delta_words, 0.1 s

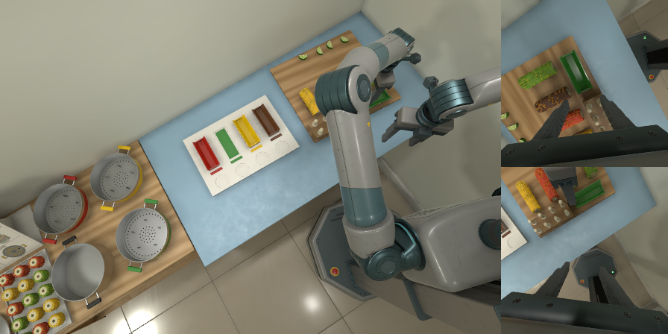R 412 836 302, 0 100 0, 98 0 -19, 72. L 376 952 538, -1 100 -1, 13 -1 -99, 76. Base. Camera 1086, -7 96 26, 100 7 0

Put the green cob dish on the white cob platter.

R right 1 tipaway 0 L right 57 down 24 away 19 ccw 14 B500500500
